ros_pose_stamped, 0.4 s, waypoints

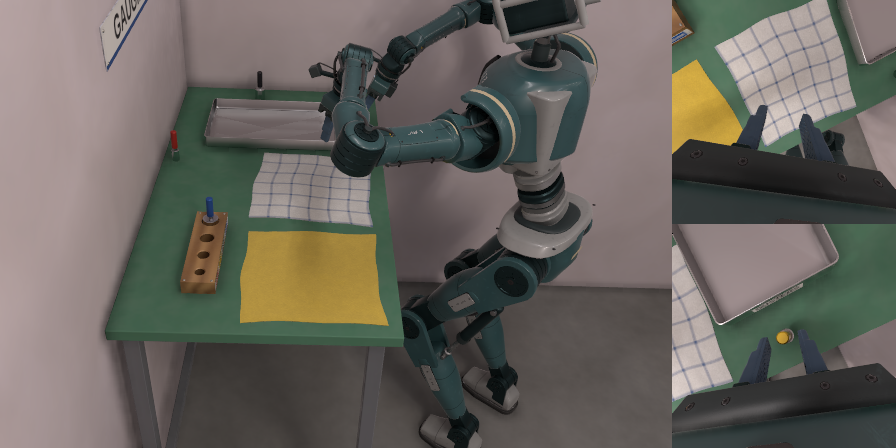R 514 -35 89, 39 18 -90, 42 -91 0, 37. L 375 288 202, 27 -1 -96, -1 -100 1, 44. Base. Camera -513 1448 1037, 48 -64 -60, -78 -62 5
right_pose: {position: {x: 0.5142, y: -0.0348, z: 0.0886}, orientation: {x: -0.953, y: -0.208, z: -0.213, w: 0.048}}
right_gripper: {position: 0.0369}
left_pose: {position: {x: 0.3748, y: 0.2876, z: 0.2015}, orientation: {x: 0.991, y: -0.006, z: 0.134, w: 0.003}}
left_gripper: {position: 0.0436}
base: {forward: 0.0000, left: 0.0000, turn_left: 0.000}

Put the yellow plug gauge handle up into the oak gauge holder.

right_pose: {position: {x: 0.5272, y: -0.0291, z: 0.0563}, orientation: {x: -0.953, y: -0.208, z: -0.214, w: 0.048}}
right_gripper: {position: 0.0342}
left_pose: {position: {x: 0.3748, y: 0.2878, z: 0.2015}, orientation: {x: 0.991, y: -0.005, z: 0.134, w: 0.003}}
base: {forward: 0.0002, left: 0.0000, turn_left: 0.000}
